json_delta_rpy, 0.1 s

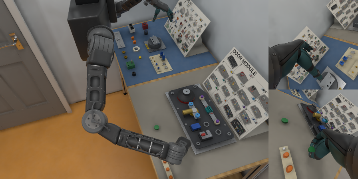R 352 -587 45, 0 -1 -100, 64 77 0, 21, tips 15 27 124, 24 63 125, 6 63 125, -10 40 64. L 417 252 254, 0 -1 -100, -98 20 0, 96, tips 15 12 123, 21 -106 124, 4 -106 125, -13 -107 122. Base. Camera 161 -1026 1097, 0 64 -77, 99 -10 -8

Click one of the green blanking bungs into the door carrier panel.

{"right": {"position": {"x": 17.6, "y": 12.4, "z": 10.0}, "grip": 0.06, "index": {"index_x": 0.0, "index_y": -1.0, "index_z": -0.6}, "ring": {"ring_x": 0.0, "ring_y": 0.1, "ring_z": -1.7}}}
